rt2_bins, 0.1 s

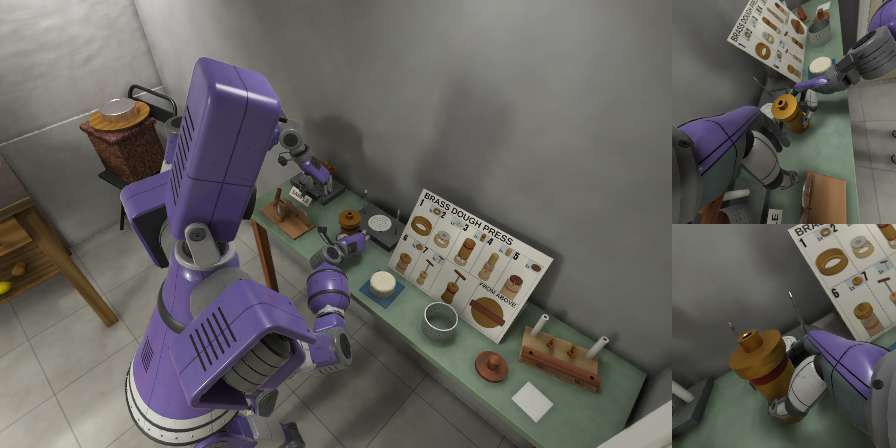R 513 219 900, 35 77 -53, 91 -41 -1, 54, tips 14 12 124, 23 81 125, 6 81 125, -10 43 56. L 441 334 1024, -17 16 -97, -72 65 24, 38, tips 15 -20 125, 23 -73 125, 6 -73 126, -10 -40 66. Base. Camera -5 -516 1854, 38 60 -71, 84 -54 -1

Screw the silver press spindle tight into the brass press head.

0 128 128 128 128 128 128 151 128 128 128 128 128 128 128 128 128 128 128 128 118 142 125 133 132 129 165 128 131 129 128 127 128 128 126 129 128 128 128 128 128 128
